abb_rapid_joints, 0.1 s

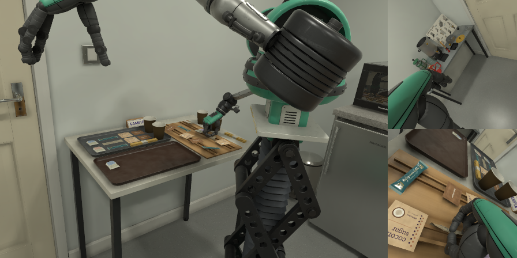R joints -47 46 24 85 105 -45 -82, 211 -504 14, 0 1 -100, 86 51 1, 0, tips 17 37 107, 19 52 108, 6 45 63, -10 43 56, -22 42 51. L joints 65 82 -36 113 72 -90 40, 441 395 501, 1 0 -100, -96 -26 -1, 96, tips 15 12 123, 21 -106 124, 4 -106 125, -13 -107 122, -28 -104 102. Torso joints 416. Base. Camera 170 878 576, 9 -93 -35, -99 -12 7
T_ROB_R: MoveAbsJ [-46.8,45.9,23.8,84.9,104.6,-44.8,-82.4], vmax, fine, tool0;
T_ROB_R: g_MoveTo 0.0;
T_ROB_R: Set_thumb [16.7,36.6,107.5];
T_ROB_R: Set_index [19.5,51.6,108.1];
T_ROB_R: Set_middle [6.4,45.0,62.7];
T_ROB_R: Set_ring [-10.5,43.2,55.6];
T_ROB_R: Set_little [-22.1,41.6,50.7];
T_ROB_L: MoveAbsJ [65.0,81.9,-36.0,113.2,72.2,-90.4,40.3], vmax, fine, tool0;
T_ROB_L: g_MoveTo 96.0;
T_ROB_L: Set_thumb [15.1,12.0,123.1];
T_ROB_L: Set_index [21.1,-105.7,124.2];
T_ROB_L: Set_middle [4.0,-106.2,125.3];
T_ROB_L: Set_ring [-12.5,-106.9,121.5];
T_ROB_L: Set_little [-28.1,-104.4,102.2];
Set_torso [416.1];
Set_base [0.0,0.0,0.0];

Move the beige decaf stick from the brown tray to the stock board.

T_ROB_R: MoveAbsJ [-46.3,46.0,23.9,84.0,105.1,-46.0,-84.0], vmax, fine, tool0;
T_ROB_R: Set_thumb [17.9,43.9,104.0];
T_ROB_R: Set_index [20.4,45.7,104.8];
T_ROB_R: Set_middle [6.4,44.7,63.3];
T_ROB_R: Set_ring [-10.7,43.5,55.5];
T_ROB_R: Set_little [-21.6,41.6,50.6];
Set_base [0.0,-0.1,0.0];
